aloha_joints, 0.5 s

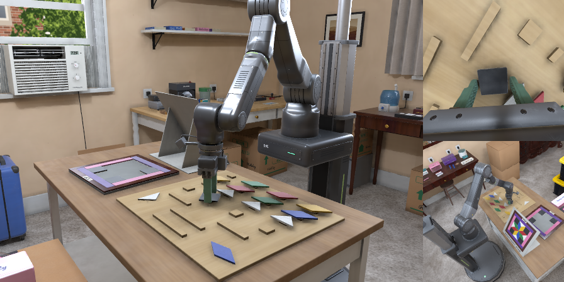R joints -20 59 78 0 44 69, 600 128 30, -1 0 -100, -75 -66 1, 61. Torso joints 534. Base. Camera 1174 888 428, -59 -77 -25, -80 60 0
[-0.351, 1.023, 1.365, -0.001, 0.760, 1.205, 0.55, 0.534, 0.000, 0.000, 0.000]

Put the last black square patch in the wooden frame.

[-0.345, 1.008, 1.365, -0.001, 0.775, 1.199, 0.45, 0.534, 0.000, 0.000, 0.000]
